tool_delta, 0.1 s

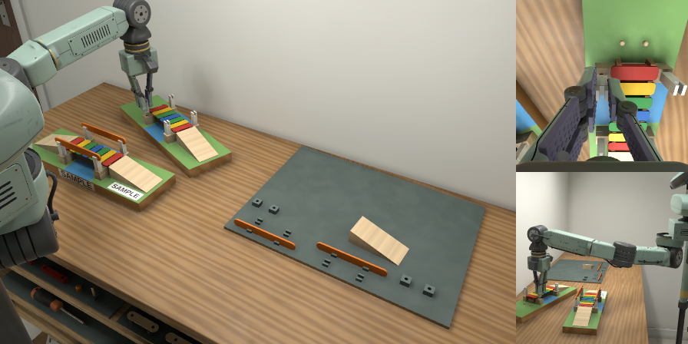R -297 595 1119, 0 100 0, 78 0 62, 11. Base. Camera 693, 1 60 80, 100 -2 0

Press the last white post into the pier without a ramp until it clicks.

R500500507500500500489 B500500500
